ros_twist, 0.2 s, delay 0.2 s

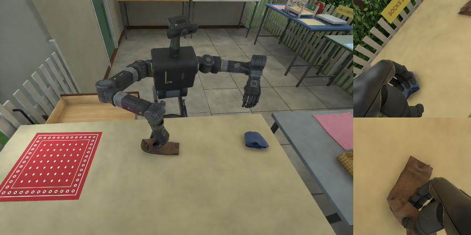R 538 -187 193, -23 -50 -83, 36 75 -56, 15, tips 15 27 125, 22 58 125, 4 56 125, -13 51 122, -27 52 109. L 443 335 296, 1 0 -100, -91 42 -1, 40, tips 15 -19 124, 21 -74 125, 4 -74 125, -12 -74 122, -28 -77 109. Base. Camera 1059 -189 902, -68 15 -72, 19 98 2

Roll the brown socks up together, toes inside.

right_twist: {linear: {x: 0.021, y: 0.065, z: -0.042}, angular: {x: -0.59, y: 0.15, z: 0.35}}
right_gripper: {position: 0.000}
right_thumb: {thumb_x: 0.000, thumb_y: 0.000, thumb_z: 0.000}
right_index: {index_x: 0.000, index_y: 0.000, index_z: 0.000}
right_middle: {middle_x: 0.000, middle_y: 0.000, middle_z: 0.000}
right_ring: {ring_x: 0.000, ring_y: 0.000, ring_z: 0.000}
right_little: {little_x: 0.000, little_y: 0.000, little_z: 0.000}
left_twist: {linear: {x: 0.000, y: 0.000, z: 0.000}, angular: {x: 0.00, y: 0.00, z: 0.00}}
left_gripper: {position: 0.040}
left_thumb: {thumb_x: 0.000, thumb_y: 0.000, thumb_z: 0.000}
left_index: {index_x: 0.000, index_y: 0.000, index_z: 0.000}
left_middle: {middle_x: 0.000, middle_y: 0.000, middle_z: 0.000}
left_ring: {ring_x: 0.000, ring_y: 0.000, ring_z: 0.000}
left_little: {little_x: 0.000, little_y: 0.000, little_z: 0.000}
cmd_vel: {linear: {x: 0.000, y: 0.000}, angular: {z: 0.00}}
